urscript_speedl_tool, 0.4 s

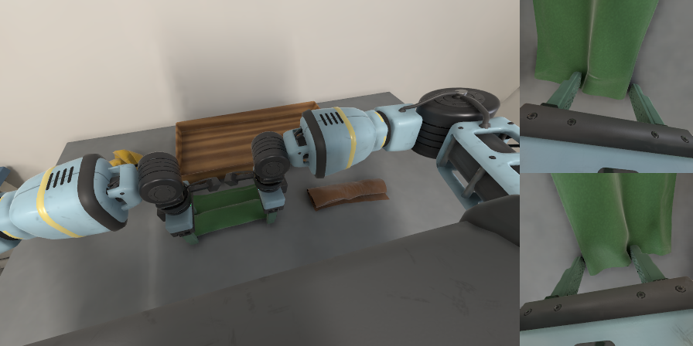R 18 487 266, -1 100 0, -25 0 97, 71. L -176 487 212, 0 100 1, 25 1 -97, 74. Base. Head -14 52. Camera 500, 0 78 62, 100 0 0

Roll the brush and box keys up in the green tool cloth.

speedl(in_tool([-0.001, 0.000, 0.000, 0.00, 0.01, 0.00]), a=5) # right
rq_move(119) # right
speedl(in_tool([0.000, 0.000, 0.000, 0.00, 0.00, -0.01]), a=5) # left
rq_move(111) # left
set_base([0.000, 0.000, 0.000])
set_head([0.00, 0.00])
